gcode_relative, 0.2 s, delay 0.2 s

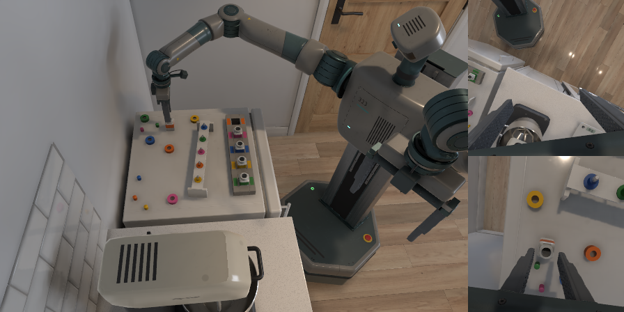R 555 -634 936, 0 0 -100, 55 83 0, 45. L 538 234 1351, 0 0 -100, 0 100 0, 128. Base. Camera 993 278 1940, -41 -45 -79, -77 64 3

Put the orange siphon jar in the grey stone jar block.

T1 G91 G1 X-0.4 Y0.8 Z-11.8
